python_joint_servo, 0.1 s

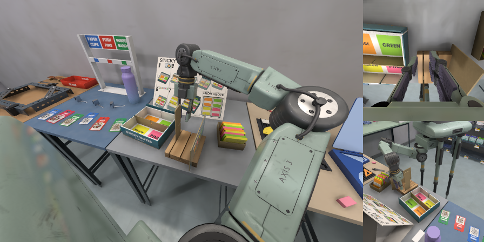R joints 13 116 -81 91 -56 101 69, 592 299 105, -14 -4 -99, 25 -97 0, 26. Torso joints 603. Base. Camera 225 50 443, 62 45 -64, 58 -81 0
arm.servo_j([0.229, 2.024, -1.410, 1.596, -0.977, 1.759, 1.208])
arm.gripper.move(0.026)
torso.move(0.603)
base.move(0.000, 0.000, 0.000)

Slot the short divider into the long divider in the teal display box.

arm.servo_j([0.292, 2.010, -1.254, 1.797, -1.177, 1.736, 1.356])
